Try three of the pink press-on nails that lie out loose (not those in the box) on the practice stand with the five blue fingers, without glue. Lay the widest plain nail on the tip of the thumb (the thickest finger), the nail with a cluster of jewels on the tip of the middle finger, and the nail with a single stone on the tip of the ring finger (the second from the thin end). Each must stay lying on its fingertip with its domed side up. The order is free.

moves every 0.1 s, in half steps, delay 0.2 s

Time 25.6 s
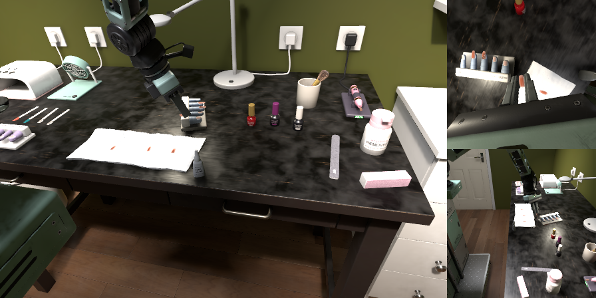C536 R470589412534593513536500407013e463465352

R498514540500524500500
R501510524
R500506511
hold
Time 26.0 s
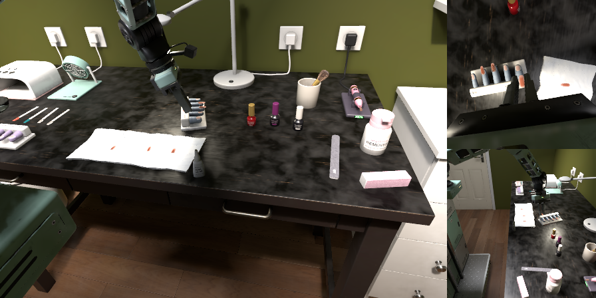C536 R470592422535594503511499401013e462478359

hold
hold
R513502501
R527508503
R532514502
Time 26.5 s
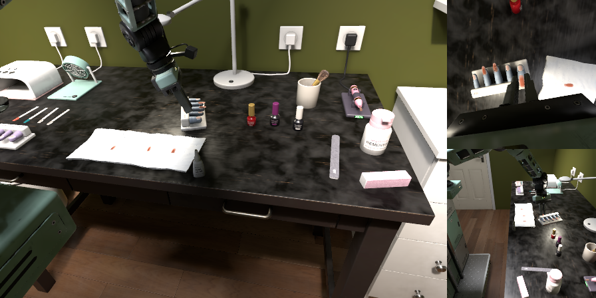C536 R470593423535593504511500401013e462479360

R525514502
R520514500
R513516499
R506514500
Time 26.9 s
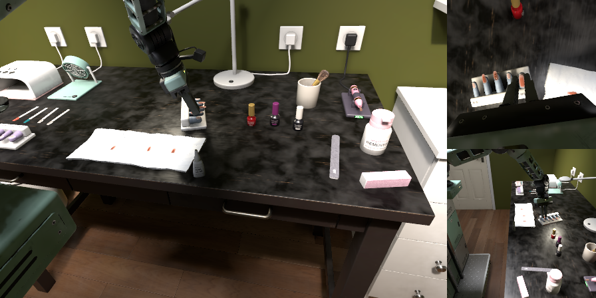C536 R475595424535593504511500401013e464482360

R500510500
R498504499
hold
hold
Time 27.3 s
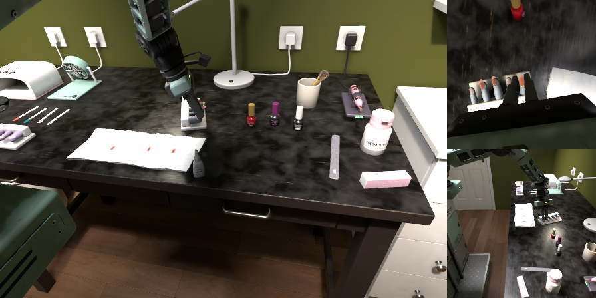C536 R477598424535593504511500401013e465485361

R499498497
hold
R499498497500500500505
hold
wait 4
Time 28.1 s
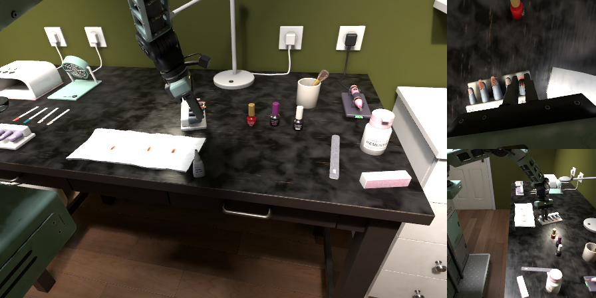C536 R477599424535593504511500401013e465485361

R498488499
R496470498
R485446500
R470428505
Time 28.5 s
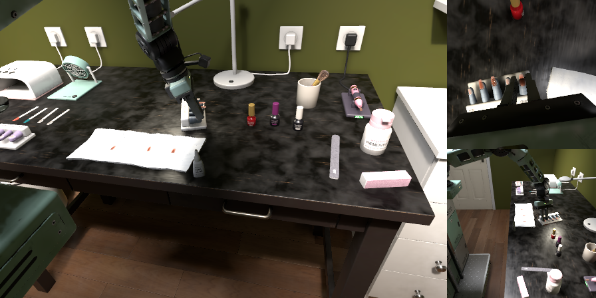C536 R477598424535594504511500401018e465484360

R456426512e486462488
R451436514
R454448516
R462460514
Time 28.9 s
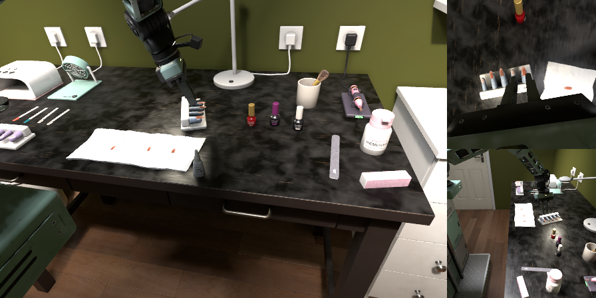C536 R472586425535594504512500401018e463476358

R475476509
R486488503
hold
hold
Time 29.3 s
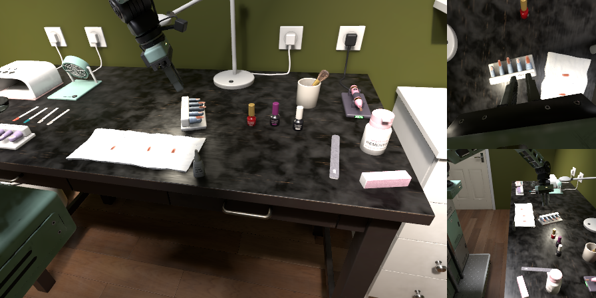C536 R465578428535593504511500401018e459474358

hold
hold
hold
hold
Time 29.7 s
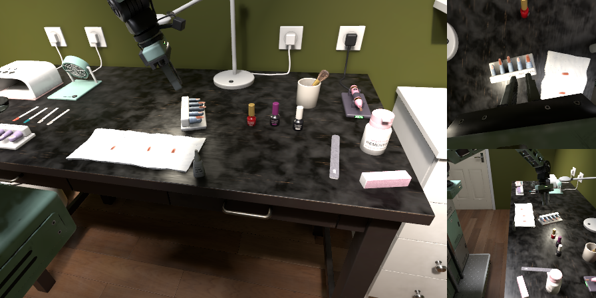C536 R464577429535593504511500401018e459474358

hold
hold
hold
hold
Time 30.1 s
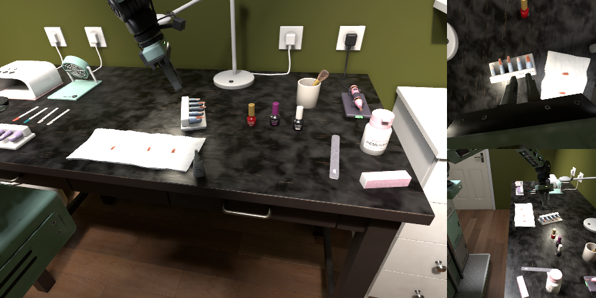C536 R464577429535593504511500401018e459474358

done
